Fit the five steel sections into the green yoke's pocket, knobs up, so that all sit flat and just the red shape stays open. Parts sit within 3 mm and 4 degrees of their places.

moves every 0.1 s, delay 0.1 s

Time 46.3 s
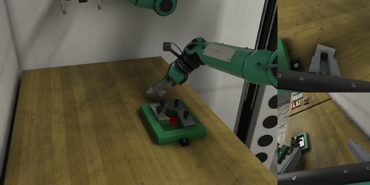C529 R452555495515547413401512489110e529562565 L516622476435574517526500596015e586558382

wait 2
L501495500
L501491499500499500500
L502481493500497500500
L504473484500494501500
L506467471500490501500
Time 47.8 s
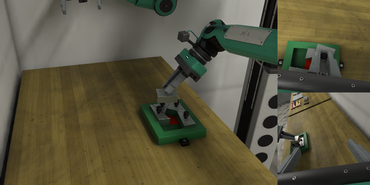C529 R452555495515548413401512489110e529562565 L522603437435574485478499597015e599540364

L507511468500487501500
L505511480500492501500
L503510491499496500500
L502506498
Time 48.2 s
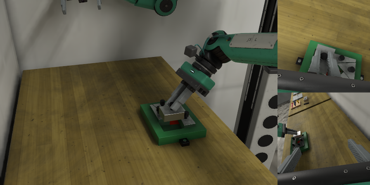C529 R452555494515548413401512489110e529562566 L525608422438574474460499592015e602535360

L501502501
hold
hold
hold
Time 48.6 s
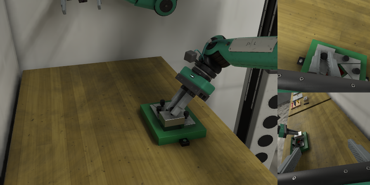C529 R452555495515548413401512489110e529562566 L525611421439574472459500591015e603536361

hold
hold
L501497502500500501500
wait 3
L501499502
L501501502
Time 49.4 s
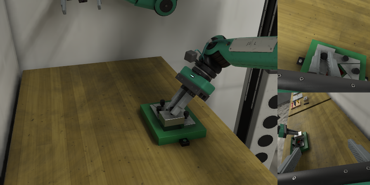C529 R452555495515548413401512489110e529562566 L525611421439574472459500591015e603536361

L501501501
L502501501
L502502501
L502502502
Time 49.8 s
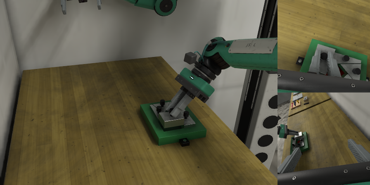C529 R452555495515548413401512489110e529562566 L525612421438574473459500591015e603537362

L501501501
L501499501
hold
hold
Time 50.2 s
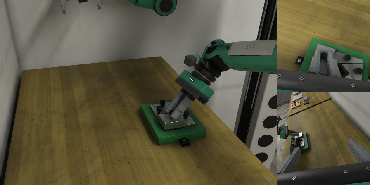C529 R452555495515548413401512489110e529562566 L525614421439574473459500591015e603538362

L501500501
L501503501
L501504502
L502504502
L502504501
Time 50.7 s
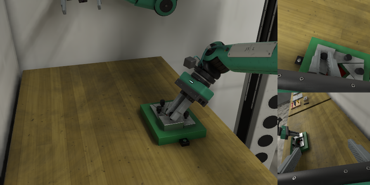C529 R452555495515548413401512489110e529562566 L525616421439574472459500591016e603539363

L501503501
L501502501
L501501502
hold
